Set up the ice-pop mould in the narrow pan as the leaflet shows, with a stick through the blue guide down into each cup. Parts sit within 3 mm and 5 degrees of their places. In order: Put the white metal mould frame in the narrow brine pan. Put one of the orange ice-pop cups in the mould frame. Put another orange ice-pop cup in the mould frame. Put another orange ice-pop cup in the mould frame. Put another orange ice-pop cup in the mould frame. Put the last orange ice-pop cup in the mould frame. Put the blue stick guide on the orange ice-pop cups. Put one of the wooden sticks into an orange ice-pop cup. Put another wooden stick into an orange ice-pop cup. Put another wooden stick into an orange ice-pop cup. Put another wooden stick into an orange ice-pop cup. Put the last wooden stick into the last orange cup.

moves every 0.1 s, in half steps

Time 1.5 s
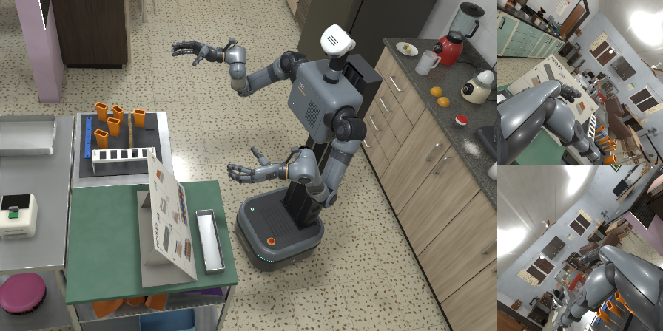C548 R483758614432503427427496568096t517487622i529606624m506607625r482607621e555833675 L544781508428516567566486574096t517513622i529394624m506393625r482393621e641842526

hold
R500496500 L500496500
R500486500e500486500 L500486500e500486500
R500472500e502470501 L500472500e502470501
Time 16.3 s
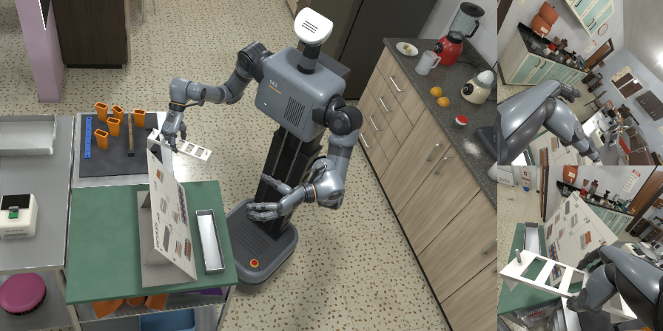C548 R487816549524597489453502412034t517511623i526578625m506545563r486543556e536812635 L550747446408516536534486593096t517513622i529394623m506393625r482393621e633808499

R538494476500514500500e590536395
R544490465500518500500e615530353
R547490454501520499500e600508378
R546490449501520499500e562496434
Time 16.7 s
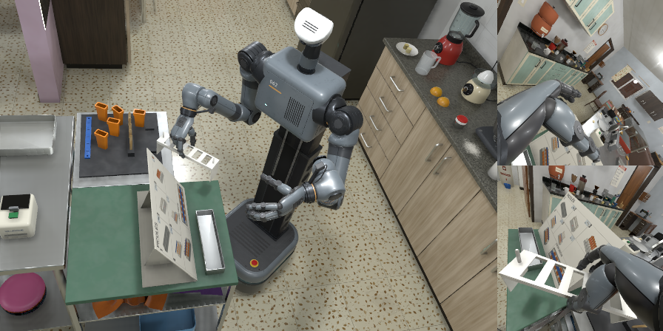C548 R496814541522596486440502420034t516511623i526578625m506545563r486543556e557817611 L551747446408516536534486593096t517513622i529394623m506393625r482393621e633808499

R543488438501524499500e519498485
R546486423500532500500e478504509
R546486408500536500500e449506501
R546486400500536500500e433506478
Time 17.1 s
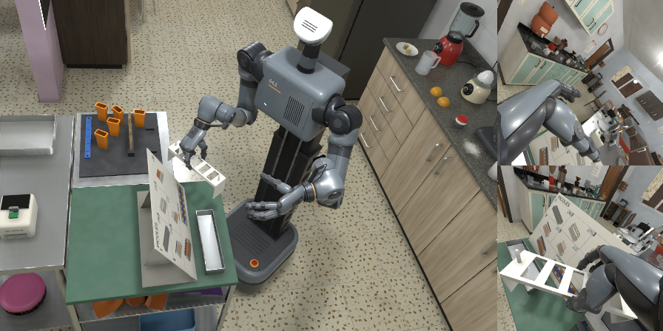C548 R506812523518597482423503436034t516511623i526578625m506545563r486543556e554818609 L550746447408516536534486593096t517513622i529394623m506393625r482393621e633808499

R544484394500536500500e425500455
R542484396500536500500e423494435
R542484398499536501500e428484419
R541484400497536500500e447476407
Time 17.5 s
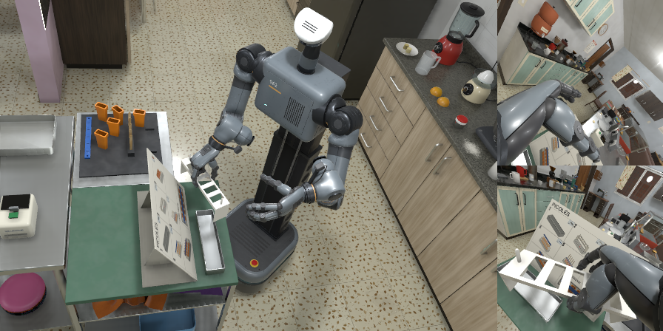C548 R515809500512597478409502459034t516511623i526578625m506545563r486543556e538816595 L550747446408516536534486593096t517513622i529394623m506393625r482393621e633808499

R541490400497536500500e476470400
R544500400499536499500e483462402
R540524408499532499500e473460421
R533552421497526500500e467464444
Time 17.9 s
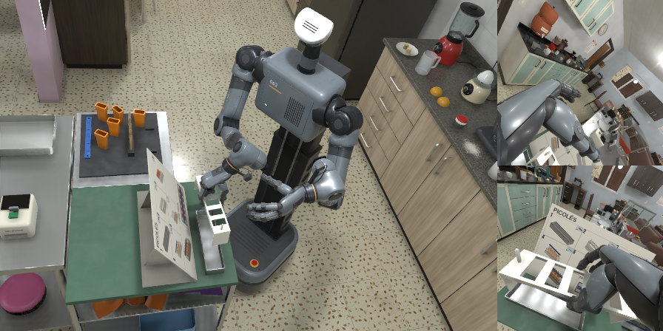C548 R523812479506597475401502484034t517511623i526578625m506545563r486543556e532808575 L551747446408516536534486593096t517513622i529394623m506393625r482393621e633808499

R519578447497518500500e470478471
R508592473499510499500e487496498
R502584493499504499500t505525496e501506513
R503564500499502499500e504510516
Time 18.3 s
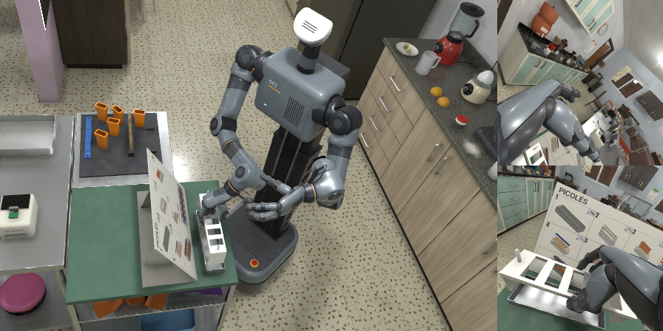C548 R525830473503597475400501491034t517511623i526578625m506545563r486543556e529806572 L550747446408516536534486593096t517513622i529394623m506393625r482393621e633808499

R503538503
hold
hold
hold
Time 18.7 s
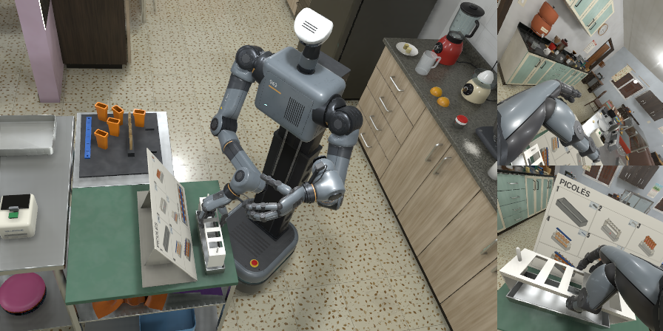C548 R525834473504597474400502491034t518511623i526578625m506545563r486543556e529807573 L550747446408516536534486593096t517513622i529394623m506393625r482393621e633808499

hold
hold
R501504501501498499500
R503512500501496499500
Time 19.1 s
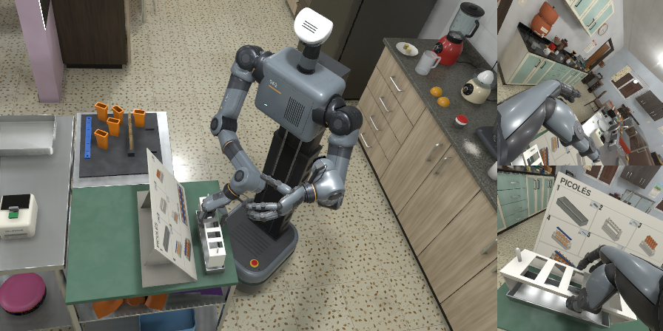C548 R526834473505597475400502490034t518511623i526578625m506545563r486543556e529807573 L550747446408516536534486593096t517513622i529394623m506393625r482393621e633808499

R501526501501496499500
R501536501
R500540503
R500534500
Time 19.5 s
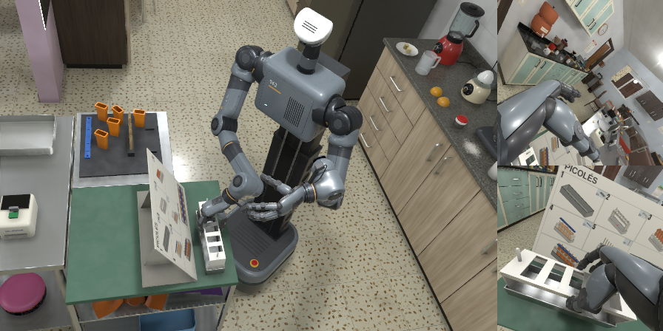C548 R526842473505597476401503489034t518511623i526578625m506545563r486543556e530808575 L550747446408516536534486593096t517513622i529394623m506393625r482393621e633808499

R499526501
R501518501
R501510501
hold
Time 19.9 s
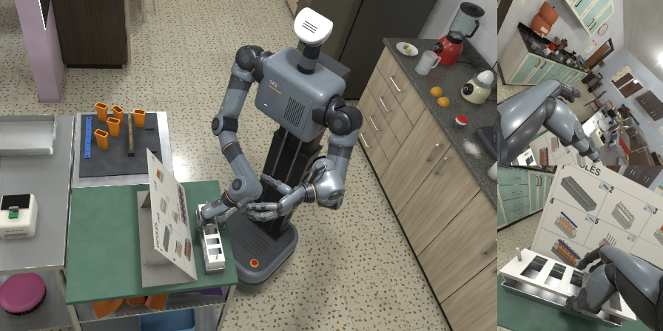C548 R526846473505597476401503489034t518511623i526578625m506545563r486543556e530808576 L550747446408516536534486593096t517513622i529394623m506393625r482393621e633808499

hold
Rt503525496
R500502500t502519498i498482496
R500502500500500500500t501506500i500494500
R499502501499500501500t501500500i500501500
Rt500499500i500501500
Rt500499500i500502500
